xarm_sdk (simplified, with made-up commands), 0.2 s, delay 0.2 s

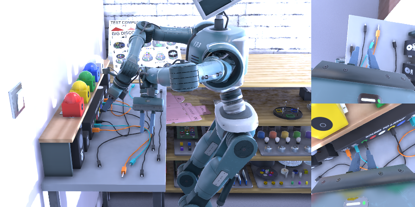R 504 98 114, 50 -13 -86, -25 -97 0, 20. L 326 332 119, 7 50 -86, 99 -13 0, 24. Base. Camera 270 1647 780, 2 -92 -39, -100 -1 -1
right.set_servo_cartesian([504.0, 98.4, 114.2, -179.8, -31.2, -14.6])
right.set_gripper_position(153)
left.set_servo_cartesian([326.4, 332.3, 119.0, 179.8, -30.5, 82.5])
left.set_gripper_position(184)
base.move(0.0, 0.0, 0.0)

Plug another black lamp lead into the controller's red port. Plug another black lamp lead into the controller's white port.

right.set_servo_cartesian([472.2, 20.6, 145.3, -180.2, -30.6, -31.6])
left.set_servo_cartesian([309.1, 269.6, 87.2, 179.9, -30.2, 82.5])
